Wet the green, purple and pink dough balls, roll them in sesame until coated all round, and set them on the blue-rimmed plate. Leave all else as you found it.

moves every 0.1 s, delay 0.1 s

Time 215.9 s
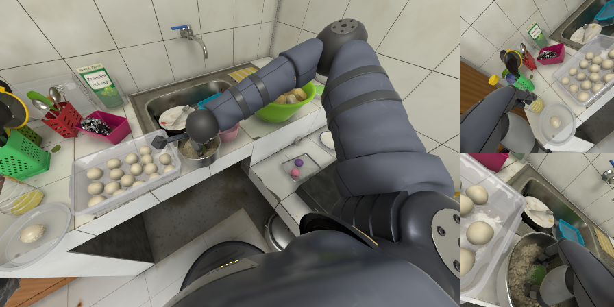C552 R474605336503600502462500593030t521527625i522569626m504575625r491538559l479538554e554528338 L393553257500600500541500409096t515512623i521394624m504394625r487393622l472396602e370559186 E476552

hold
hold
R499495499498500504500e507497499
R498491498497500508500
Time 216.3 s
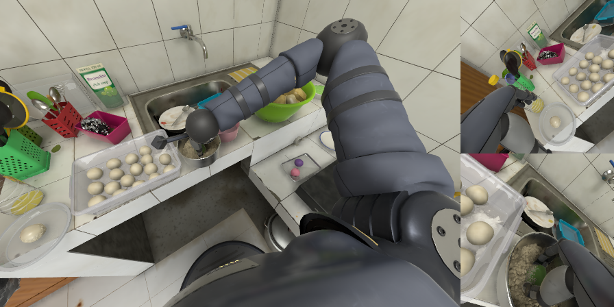C552 R474605336503600502462500593030t521527625i521569626m504575625r491538559l479538554e554528338 L393553257500600500541500409096t515512623i521394624m504394625r487393622l472396602e370559186 E476552

R497490498496500511500
R496492497494500513500
R496497498494500515500
R496502498494500515500
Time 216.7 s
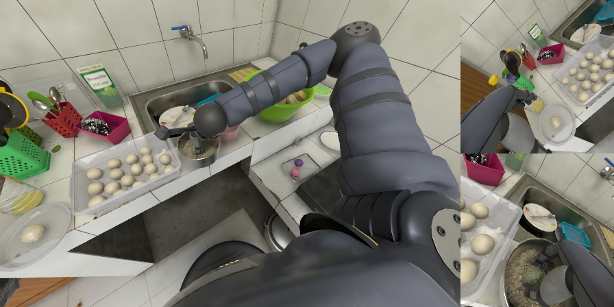C552 R472601335488599495462500593030t521527625i521569626m504575625r491538559l479538554e562530337 L393553257500600500541500409096t515512623i521394624m504394625r487393622l472396602e370560186 E476552

R496506497495500512500
R497507498496500509500
R498505498498500505500
hold
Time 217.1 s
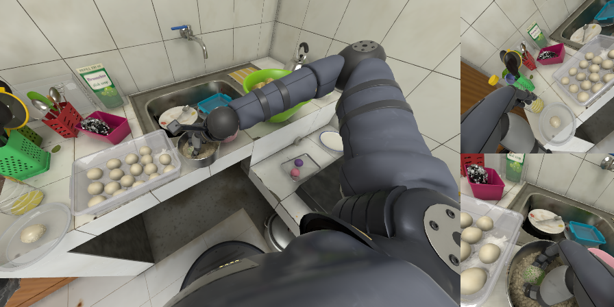C552 R470603334470595488463500593030t521527625i521569626m504575625r491538559l479538554e570537337 L393553257500600500541500409096t515512623i521394624m504394625r487393622l472396602e370560186 E476552

hold
hold
hold
hold
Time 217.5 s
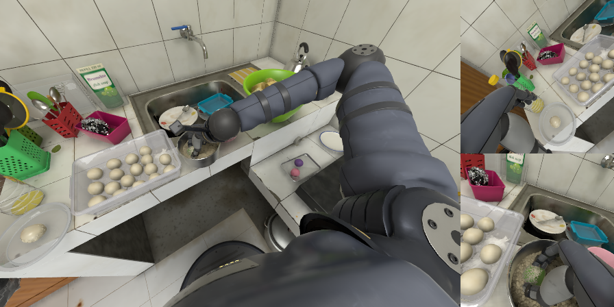C552 R469603334468594488463500593030t521527625i521569626m504575625r491538559l479538554e570538337 L393553257500600500541500409096t515512623i521394624m504394625r487393622l472396602e370560186 E476552

hold
hold
hold
hold
